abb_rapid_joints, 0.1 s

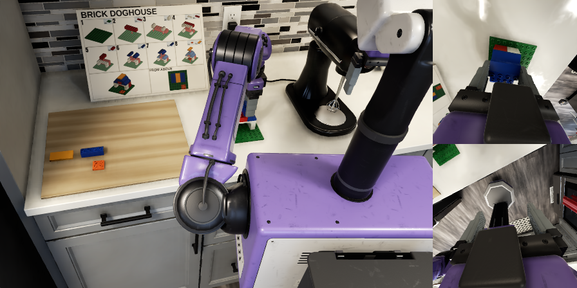R joints 170 35 48 110 4 -110 86, 360 -149 326, 0 0 -100, 0 -100 0, 94. L joints 132 -12 12 70 18 -71 -41, 592 89 84, 0 0 -100, -98 -21 0, 63. Torso joints 765. Base. Camera -325 270 795, 72 -7 -69, -4 -100 7
T_ROB_R: MoveAbsJ [169.5,35.4,48.0,110.2,4.4,-110.0,85.8], vmax, fine, tool0;
T_ROB_R: g_MoveTo 94.0;
T_ROB_L: MoveAbsJ [131.5,-11.9,12.0,70.0,18.0,-71.1,-40.5], vmax, fine, tool0;
T_ROB_L: g_MoveTo 62.8;
Set_torso [764.8];
Set_base [0.0,0.0,0.0];

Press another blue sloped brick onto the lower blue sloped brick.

T_ROB_R: MoveAbsJ [169.4,35.3,48.0,110.1,4.4,-110.0,85.7], vmax, fine, tool0;
T_ROB_L: MoveAbsJ [131.8,-11.4,11.9,70.9,17.8,-70.5,-41.2], vmax, fine, tool0;
T_ROB_L: g_MoveTo 52.8;
Set_base [0.0,-0.1,0.0];
